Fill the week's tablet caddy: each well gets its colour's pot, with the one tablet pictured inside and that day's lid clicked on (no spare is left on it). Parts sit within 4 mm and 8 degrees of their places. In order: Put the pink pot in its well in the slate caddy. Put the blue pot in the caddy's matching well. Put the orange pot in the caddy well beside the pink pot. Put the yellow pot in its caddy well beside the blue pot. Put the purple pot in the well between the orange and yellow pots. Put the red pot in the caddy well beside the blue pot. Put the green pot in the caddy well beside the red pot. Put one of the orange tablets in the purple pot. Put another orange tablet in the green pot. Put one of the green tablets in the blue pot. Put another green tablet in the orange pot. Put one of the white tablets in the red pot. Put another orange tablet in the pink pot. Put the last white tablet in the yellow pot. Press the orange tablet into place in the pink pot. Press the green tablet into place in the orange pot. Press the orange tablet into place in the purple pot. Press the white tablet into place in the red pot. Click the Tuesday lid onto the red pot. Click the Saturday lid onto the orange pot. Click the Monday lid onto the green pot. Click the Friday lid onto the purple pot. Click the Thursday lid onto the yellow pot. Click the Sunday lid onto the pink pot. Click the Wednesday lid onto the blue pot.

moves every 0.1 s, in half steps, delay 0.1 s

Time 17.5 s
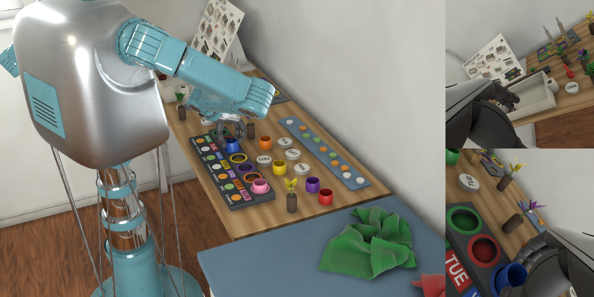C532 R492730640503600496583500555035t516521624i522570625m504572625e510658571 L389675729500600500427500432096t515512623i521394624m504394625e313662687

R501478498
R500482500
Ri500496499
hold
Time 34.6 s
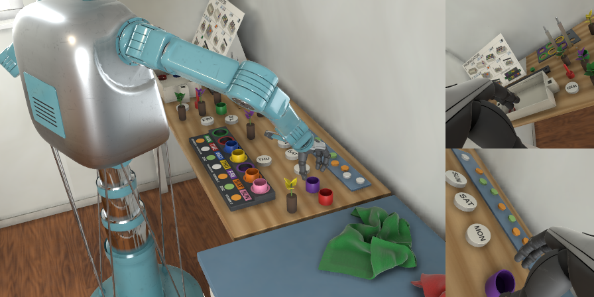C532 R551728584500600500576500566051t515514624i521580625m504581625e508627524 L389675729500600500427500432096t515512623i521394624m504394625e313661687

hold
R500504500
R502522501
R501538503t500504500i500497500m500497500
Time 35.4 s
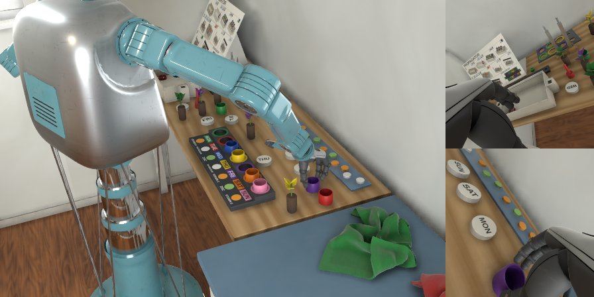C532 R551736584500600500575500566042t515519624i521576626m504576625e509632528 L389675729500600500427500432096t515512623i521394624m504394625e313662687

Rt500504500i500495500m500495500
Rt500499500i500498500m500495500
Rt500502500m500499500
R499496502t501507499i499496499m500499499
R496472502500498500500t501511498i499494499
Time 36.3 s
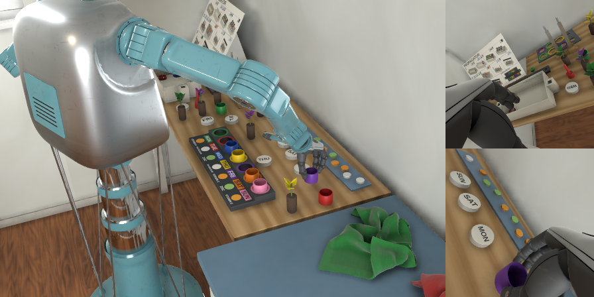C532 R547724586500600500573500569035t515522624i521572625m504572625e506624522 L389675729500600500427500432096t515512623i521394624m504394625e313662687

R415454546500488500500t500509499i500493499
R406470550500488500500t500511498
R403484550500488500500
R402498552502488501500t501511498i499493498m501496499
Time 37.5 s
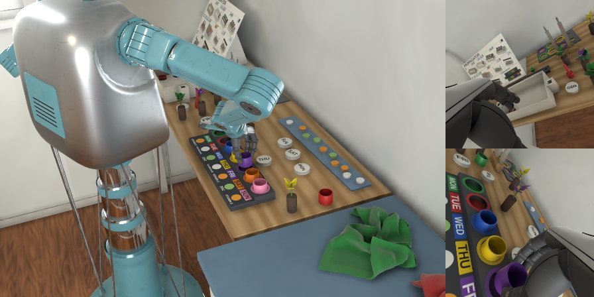C532 R501727610500600500556500583035t515521624i521571625m504572625e512637534 L389675729500600500427500432096t515512623i521394624m504394625e313662687

hold
R501502498
R499506497
R499508497
R498510499
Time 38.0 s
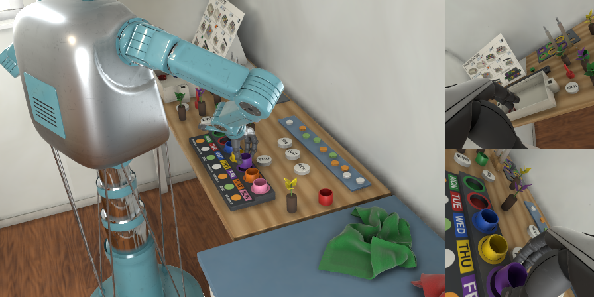C532 R501728610500600500556500583035t515521624i521571625m504572625e512637534 L389675729500600500427500432096t515512623i521394624m504394625e313662687

R500512500
R500512500
R500510500
R500512500
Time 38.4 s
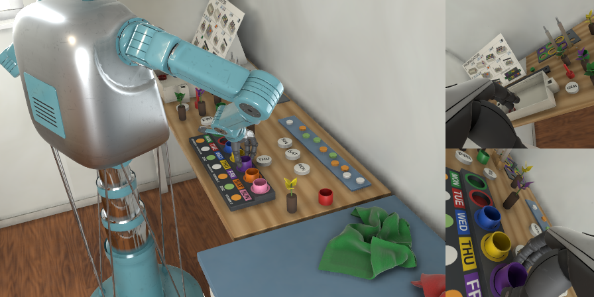C532 R501730610500600500556500583035t515521624i521571625m504572625e512639535 L389675729500600500427500432096t515512623i521394624m504394625e313662687

R500512500
R500508500
hold
hold
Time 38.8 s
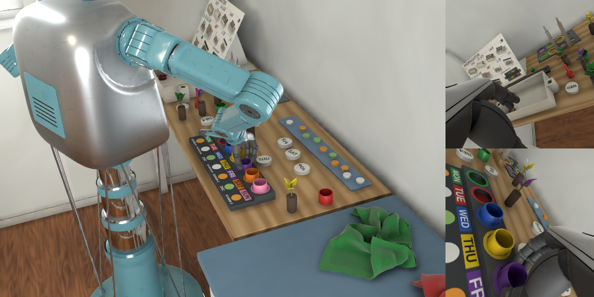C532 R501732610500600500556500583035t515521624i521571625m504572625e512640536 L389675729500600500427500432096t515512623i521394624m504394625e313662687

Rt501510498i500494499
R500502500t500505500i500497500m500498500
Rt500499500i500501500m500501500
hold
Rt500498500i500502500m500502500
R500496500t500498500i500502500m500502500
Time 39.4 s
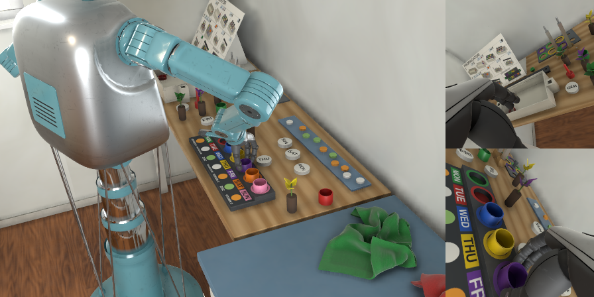C532 R501732610500600500556500583038t515520624i522573625m504573625e512640536 L389675729500600500427500432096t515512623i521394624m504394625e313662687

R501474498500502500500t500496500i500504500m500504500
R508446496500504500500
R524430482500508500500m500503500
R543428469500512500500i500502500m500502500
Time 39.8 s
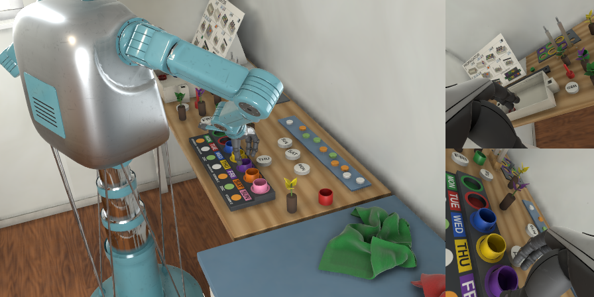C532 R504722608500600500559500581046t515516624i522577625m504577625e511634531 L389675729500600500427500432096t515512623i521394624m504394625e313662687

R562438455500514500500t500497500i500503500m500503500
R574450444500514500500m500503500
R583464438500516500500
R587476436500516500500
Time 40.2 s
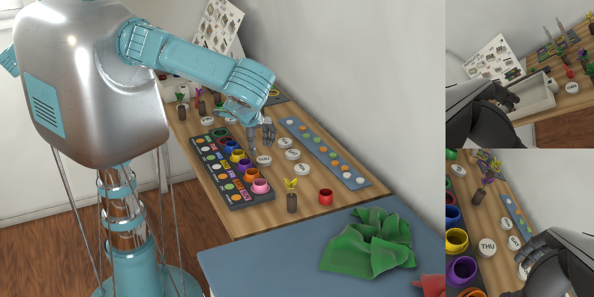C532 R521711595500600500568500573051t515514624i522579625m504580625e504622518 L389675729500600500427500432096t515512623i521394624m504394625e313662687

R590486435500516500500
R591492434500514500500
R591502434500514500500
R591510434500516500500
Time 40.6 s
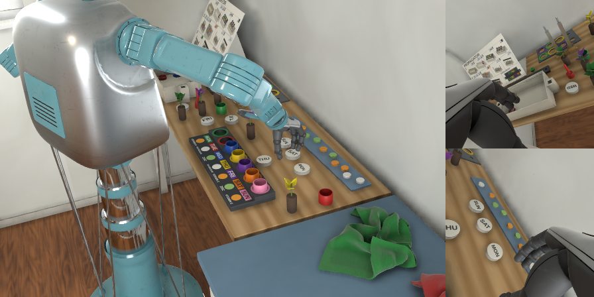C532 R538710583500600500575500566051t515513624i522579625m504580625e499617513 L389675729500600500427500432096t515512623i521394624m504394625e313662687

R587520436500516500500
R582532440500514500500
R566544453499512497500
R548554465499512497500
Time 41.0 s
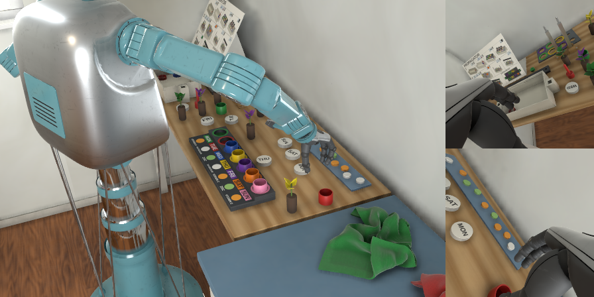C532 R555716570500600500581500558051t515513624i522579625m504580625e501619515 L389675729500600500427500432096t515512623i521394624m504394625e313662687

R525562481
R509560494500504500500
R500538500
hold
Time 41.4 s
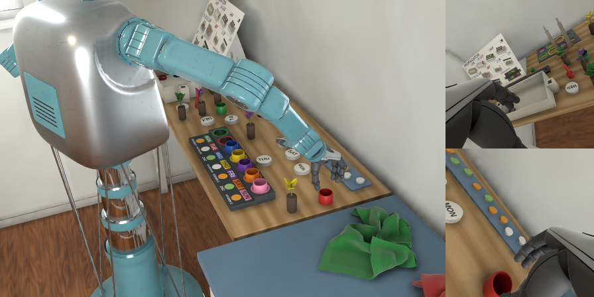C532 R558728568500600500583500555051t515513624i522579625m504580625e505625520 L389675729500600500427500432096t515512623i521394624m504394625e313662687

hold
hold
R502520501
R502540501t501504500i499497500m500497500
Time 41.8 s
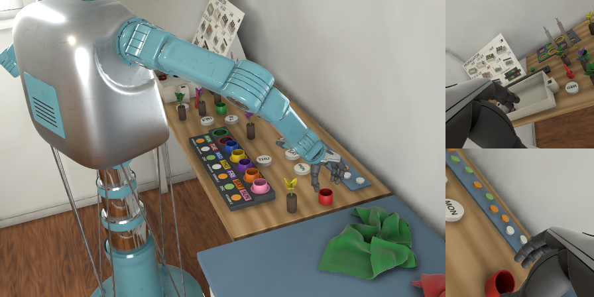C532 R558729568500600500584500555051t515513624i522579625m504580625e505626521 L389675729500600500427500432096t515512623i521394624m504394625e313662687

R499540502t501506500i499495500m500495500
R498530499i500495500m500495500
R500516500t500505500i500495500m500495500
Rt500504500i500495500m500495500
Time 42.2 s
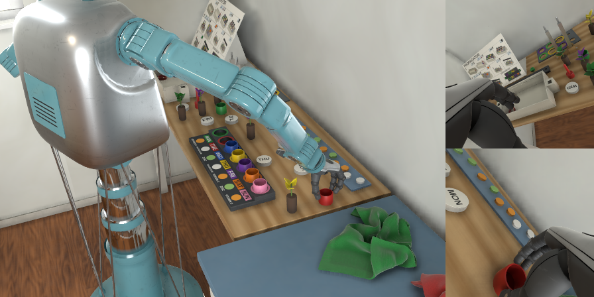C532 R558736568500600500584500555041t515519624i521574625m504575625e506631523 L389675729500600500427500432096t515512623i521394624m504394625e313662687

Rt500504500i500495500m500495500
Rt500499500i501500500m500495500
Rt500502500i500499500m500500499
R498496499t500507498i500497499m500499499
R498474503t500511498i499494499
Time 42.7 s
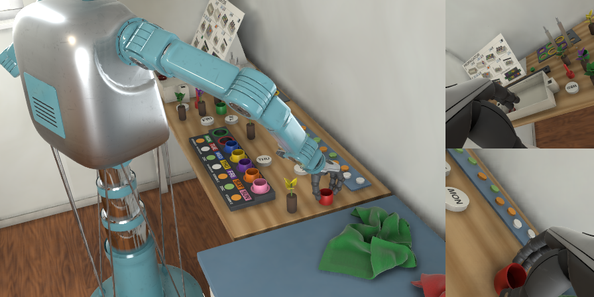C532 R558736568500600500583500555038t515519625i521572625m504572625e506631523 L389675729500600500427500432096t515512623i521394624m504394625e313662687

R492450512500498500500t500508499i500496499
R474438531i500495499m500497499
R455440552500496500500
R442450567t501508498
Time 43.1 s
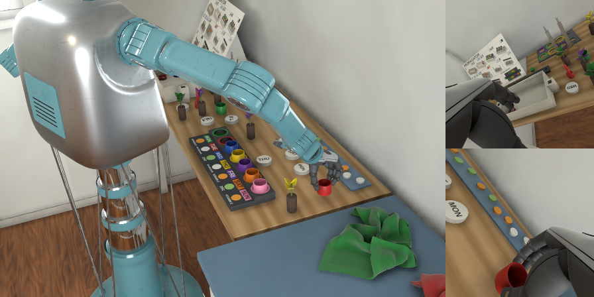C532 R554725572500600500583499556036t515521624i521571625m504572625e504623519 L389675729500600500427500432096t515512623i521394624m504394625e313662687

R437460578499496502500t501509498i499494499
R433470585t501510498m500496500
R430476585500496500500e519510522
R430480585i500493499
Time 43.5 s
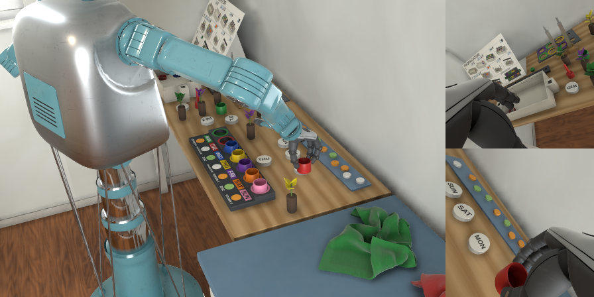C532 R540717589500600499581500558035t515522624i521571625m504572625e506624521 L389675729500600500427500432096t515512623i521394624m504394625e313662687

R431482586500496500500
R427490586501496503500
R429492587502496501500
R429494587500496500500
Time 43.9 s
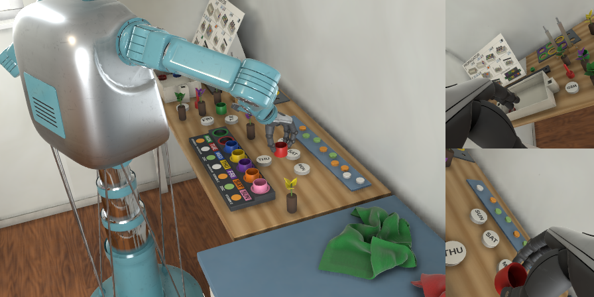C532 R525714608500600500580500560035t515521624i521571625m504572626e512630531 L389675729500600500427500432096t515512623i521394624m504394625e313662687

R429496587500496500500e530538584
R429498587500496500500
R429500587500496500500
R427506586500496500500
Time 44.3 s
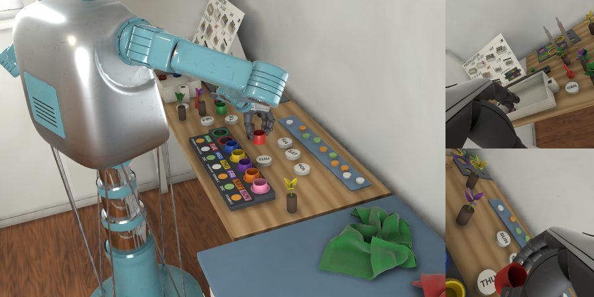C532 R510713626500600500578500562035t515521624i521571625m504572626e517639550 L389675729500600500427500432096t515512623i521394624m504394625e313662687

R430508585500496500500e500544607
R430512585e492540608
R433516585502496501500e482540604
R442526572e476540585
